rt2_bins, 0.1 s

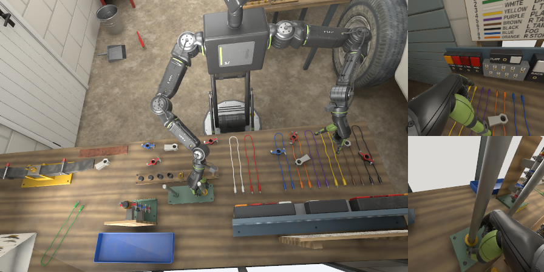R 667 -208 52, 34 28 -90, 66 -75 1, 26, tips 15 18 124, 15 75 125, 7 44 73, -10 41 63, -22 40 57. L 512 376 207, 27 -37 -89, -81 -58 0, 72, tips 15 12 123, 15 -106 124, 6 -44 74, -10 -40 66, -21 -39 60. Base. Camera 866 -91 1167, -41 -8 -91, 3 99 -11

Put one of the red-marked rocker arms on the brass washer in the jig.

0 120 123 134 128 128 131 183 129 127 128 128 130 128 128 128 128 128 128 128 128 128 128 128 128 128 128 128 128 64 128 128 128 128 128 128 128 128 128 128 128 128 128 128 128 128 128 128
